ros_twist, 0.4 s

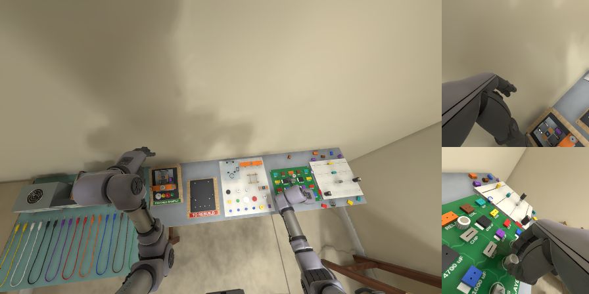R 291 -472 38, -4 -6 -100, 0 -100 6, 12, tips 13 33 124, 22 61 125, 5 60 125, -12 43 56, -28 40 51. L 427 264 373, 7 6 -100, -99 15 -5, 96, tips 15 12 123, 26 -105 124, 5 -106 125, -16 -106 122, -40 -102 103. Base. Head -6 64. Camera 221 -6 930, 43 -4 -90, -10 -100 0

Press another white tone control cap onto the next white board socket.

right_twist: {linear: {x: 0.000, y: 0.000, z: 0.000}, angular: {x: 0.00, y: 0.00, z: 0.00}}
right_gripper: {position: 0.014}
right_thumb: {thumb_x: -0.010, thumb_y: -0.055, thumb_z: 0.020}
right_index: {index_x: 0.003, index_y: 0.033, index_z: 0.010}
right_middle: {middle_x: 0.000, middle_y: 0.028, middle_z: 0.013}
right_ring: {ring_x: 0.000, ring_y: 0.000, ring_z: 0.000}
right_little: {little_x: 0.000, little_y: 0.000, little_z: 0.000}
left_twist: {linear: {x: 0.000, y: 0.000, z: 0.000}, angular: {x: 0.00, y: 0.00, z: 0.00}}
left_gripper: {position: 0.096}
left_thumb: {thumb_x: 0.000, thumb_y: 0.000, thumb_z: 0.000}
left_index: {index_x: 0.000, index_y: 0.000, index_z: 0.000}
left_middle: {middle_x: 0.000, middle_y: 0.000, middle_z: 0.000}
left_ring: {ring_x: 0.000, ring_y: 0.000, ring_z: 0.000}
left_little: {little_x: 0.000, little_y: 0.000, little_z: 0.000}
cmd_vel: {linear: {x: 0.000, y: 0.000}, angular: {z: 0.000}}
head: {pan: 0.00, tilt: 0.00}
